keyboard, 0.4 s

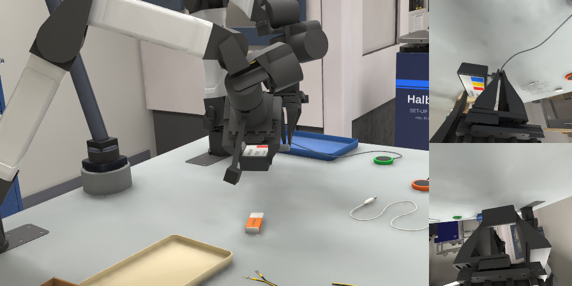R 54 319 1000, 14 70 70, -98 0 20, 52. L 123 313 1086, -6 95 -30, 98 -1 -22, 6. Camera 392, -2 27 96, 100 7 0

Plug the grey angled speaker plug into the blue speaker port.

R> d3 f1 s2 x10 L> d3 f1 s3 i1 e1 x6
